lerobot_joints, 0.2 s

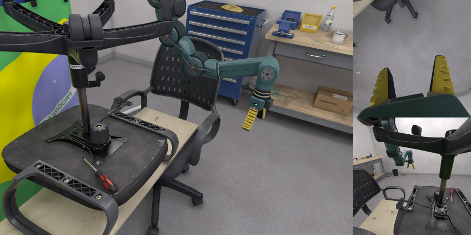R joints -4 18 16 74 1 -108 19, 458 -25 850, 0 1 -100, 25 97 1, 92. Torso joints 324. Base. Camera 529 -955 1425, -34 76 -55, 89 45 7
{"j1.pos": -4.1, "j2.pos": 18.4, "j3.pos": 16.3, "j4.pos": 73.6, "j5.pos": 0.6, "j6.pos": -108.3, "j7.pos": 18.8, "grip.pos": 100, "t1.pos": 323.6, "forward.pos": 0.0, "left.pos": 0.0, "turn_left.pos": 0.0}

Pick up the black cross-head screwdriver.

{"j1.pos": 2.1, "j2.pos": 17.4, "j3.pos": 16.9, "j4.pos": 74.2, "j5.pos": -0.2, "j6.pos": -108.6, "j7.pos": 4.4, "grip.pos": 100, "t1.pos": 323.6, "forward.pos": 0.0, "left.pos": -0.1, "turn_left.pos": 0.0}
